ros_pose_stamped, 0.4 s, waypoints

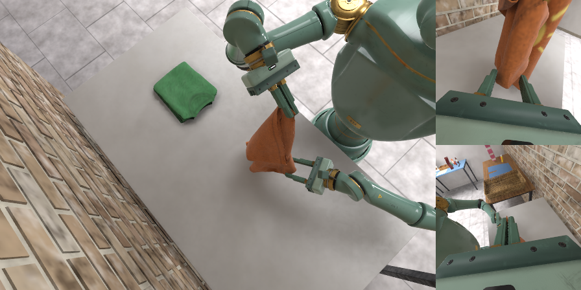R 459 -110 1368, 12 86 -50, 99 -14 0, 3. L 435 -32 976, 33 -82 -47, -93 -37 0, 48. Base. Camera 729 3 1979, -16 -26 -95, -74 67 -6
right_pose: {position: {x: 0.4585, y: -0.1097, z: 1.3683}, orientation: {x: -0.654, y: -0.568, z: -0.376, w: 0.328}}
right_gripper: {position: 0.0030}
left_pose: {position: {x: 0.4354, y: -0.0324, z: 0.9761}, orientation: {x: 0.710, y: -0.480, z: 0.426, w: 0.288}}
left_gripper: {position: 0.0480}
base: {forward: 0.0000, left: 0.0000, turn_left: 0.000}

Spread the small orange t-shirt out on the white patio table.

right_pose: {position: {x: 0.4584, y: -0.1096, z: 1.3685}, orientation: {x: -0.654, y: -0.568, z: -0.376, w: 0.328}}
right_gripper: {position: 0.0050}
left_pose: {position: {x: 0.4345, y: -0.0325, z: 0.9757}, orientation: {x: 0.710, y: -0.480, z: 0.426, w: 0.288}}
left_gripper: {position: 0.0380}
base: {forward: 0.0003, left: 0.0000, turn_left: 0.000}
